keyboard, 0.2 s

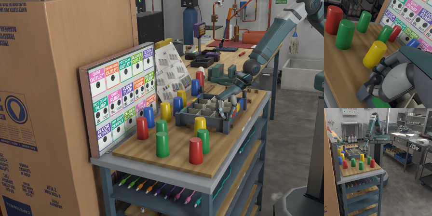R 252 586 1341, -2 97 -23, -100 -2 0, 11, tips 16 32 124, 25 57 125, 8 59 125. Base. Camera 689, -2 37 93, 100 5 0

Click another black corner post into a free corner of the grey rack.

> f2 x11 thumb 1 1 0 index -1 -1 0
